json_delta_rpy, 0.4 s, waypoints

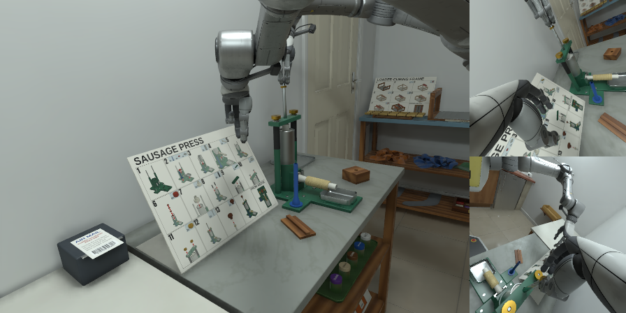R 643 -1 1138, 1 4 -100, -31 95 3, 18, tips 16 33 134, 26 64 135, 7 70 135, -11 46 63. L 592 302 1023, -1 0 -100, -70 71 1, 45, tips 14 -20 134, 26 -82 136, 6 -81 135, -10 -43 71. Base. Camera 108 899 1202, 63 -72 -30, -77 -64 -7

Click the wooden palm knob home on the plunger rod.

{"right": {"position": {"x": 19.2, "y": -23.1, "z": 40.0}, "rotation": {"roll": 0.0, "pitch": 0.1, "yaw": 0.0}, "grip": 0.50, "thumb": {"thumb_x": -2.9, "thumb_y": -17.5, "thumb_z": 0.7}, "index": {"index_x": 0.0, "index_y": 21.6, "index_z": 0.5}, "middle": {"middle_x": 0.0, "middle_y": 17.3, "middle_z": 0.4}, "ring": {"ring_x": 0.0, "ring_y": -1.8, "ring_z": 7.9}}, "left": {"position": {"x": -0.7, "y": -0.1, "z": 0.2}, "rotation": {"roll": 0.2, "pitch": -0.1, "yaw": -0.7}, "thumb": {"thumb_x": 0.3, "thumb_y": -0.1, "thumb_z": 0.0}, "index": {"index_x": 0.0, "index_y": -0.1, "index_z": 0.0}, "middle": {"middle_x": -0.1, "middle_y": 0.2, "middle_z": -0.2}, "ring": {"ring_x": 0.0, "ring_y": 0.0, "ring_z": 0.1}}, "base": {"forward": 0.0, "left": -0.1, "turn_left": 0.0}}
